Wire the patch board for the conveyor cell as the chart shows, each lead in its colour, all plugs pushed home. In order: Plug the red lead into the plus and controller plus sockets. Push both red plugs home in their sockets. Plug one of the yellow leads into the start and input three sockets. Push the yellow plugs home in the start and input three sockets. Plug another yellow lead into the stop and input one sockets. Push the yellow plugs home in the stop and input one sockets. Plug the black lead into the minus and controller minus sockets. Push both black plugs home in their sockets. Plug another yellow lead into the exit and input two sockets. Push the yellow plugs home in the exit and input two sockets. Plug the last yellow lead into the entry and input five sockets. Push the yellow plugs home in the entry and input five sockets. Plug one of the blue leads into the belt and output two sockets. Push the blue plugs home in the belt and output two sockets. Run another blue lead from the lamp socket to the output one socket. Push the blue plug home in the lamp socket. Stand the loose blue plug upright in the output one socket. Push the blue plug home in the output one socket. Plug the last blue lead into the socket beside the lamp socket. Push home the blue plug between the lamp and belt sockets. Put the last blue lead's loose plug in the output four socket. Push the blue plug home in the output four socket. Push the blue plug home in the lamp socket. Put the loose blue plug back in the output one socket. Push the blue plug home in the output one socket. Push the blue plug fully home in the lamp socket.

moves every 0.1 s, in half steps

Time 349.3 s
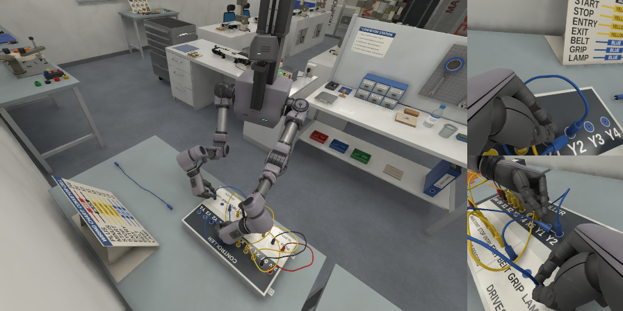C543 R493715403569572506492516402000t515536625i521552625m505544563r488542556l472540551e497714487 L501715362460568561569479569000t512458625i520454624m505455562r488457556l472460551e566676426

R500512507
hold
hold
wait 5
L501496502
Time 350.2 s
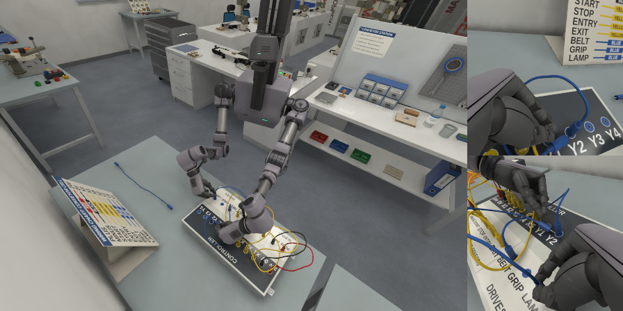C543 R492715404569572506492516402000t515537624i521552626m505545563r488542556l472540551e497714487 L501715362460568561569479569000t512458625i520454624m505455562r488457556l472460551e566676426

L501490502
L501480502
L501470502
L509456496
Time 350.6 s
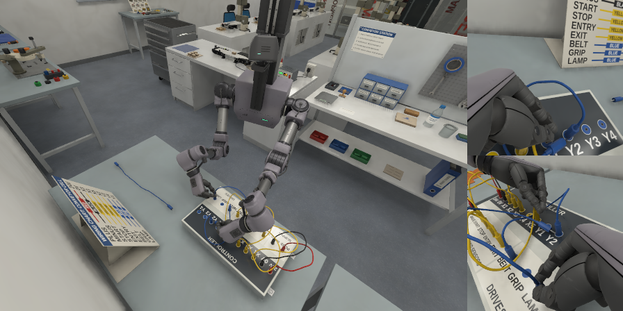C543 R492715404569572506492516402000t515537624i521552626m505545563r488542556l472540551e497714487 L501712362460568561569479569000t511458625i520454624m505455562r488457556l472460551e566676426

L518440488
L532422476
L539410469
L544406466t504499499i500497501m500501504r500502503l500501502
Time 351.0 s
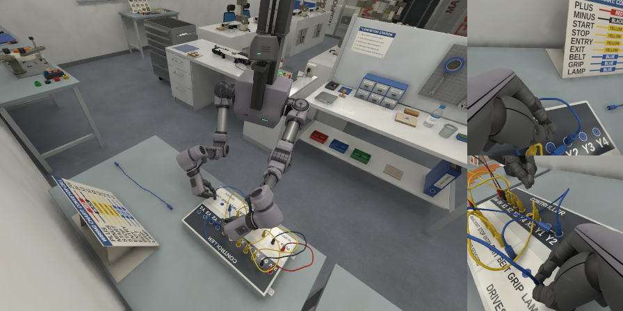C543 R492715404569572506492516402000t515537624i521552626m505545563r488542556l472540551e497714487 L505698359460568561569479569000t511457625i520454624m505455562r488457556l472460551e568668422

L545408467t504500499i500496501m500501507r500502506l500502505
L547422476496498498500m500501508r500502507l501502506
L545436489491496497500t503495498i500503499
L548446497487494494500m500500501r500500501l500500501
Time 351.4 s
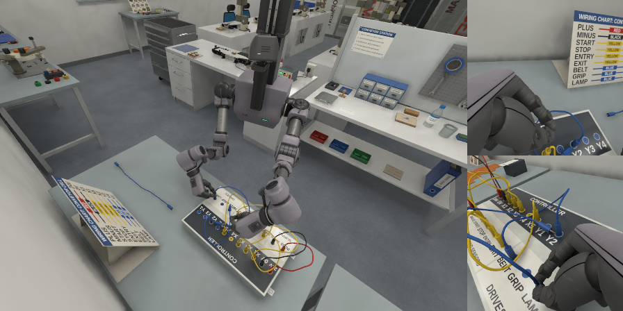C543 R492715404569572506492516402000t515537624i521552626m505545563r488542556l472540551e497714487 L516679352460571558568480571000t512458624i521450625m505457570r489459563l473462557e573657418

L557442503481492493500m500500499r500500499l500499499
L570440508474488491500m500500498r500500498l500499498
L578442515469486490500
L580446516468486488500t502496499i500502499
